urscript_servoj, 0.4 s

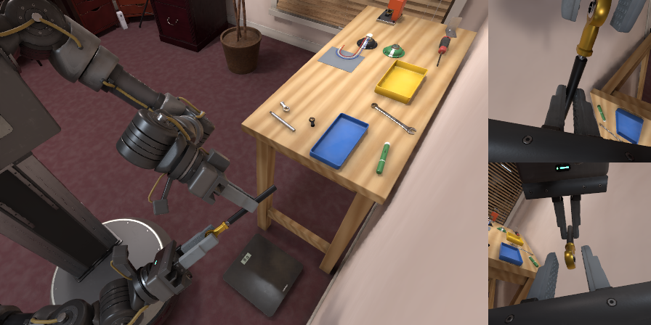R joints 27 -7 -38 75 -27 16 150, 549 201 187, 34 88 34, 58 -48 66, 32. L joints 34 25 -27 128 -2 -111 95, 577 284 225, 72 29 -62, -68 48 -56, 11. Torso joints 735. Camera 747 85 683, -40 46 -79, 79 61 -5
servoj([0.4667, -0.1264, -0.6553, 1.3082, -0.4635, 0.2779, 2.6237]) # right
rq_move(181) # right
servoj([0.5869, 0.4293, -0.4778, 2.2324, -0.0393, -1.9456, 1.6607]) # left
rq_move(229) # left
set_torso([0.735])

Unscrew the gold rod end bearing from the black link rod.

servoj([0.4658, -0.1271, -0.6554, 1.3082, -0.4637, 0.2773, 2.6246]) # right
rq_move(255) # right
servoj([0.5869, 0.4292, -0.4774, 2.2338, -0.0390, -1.9464, 1.6606]) # left
rq_move(254) # left
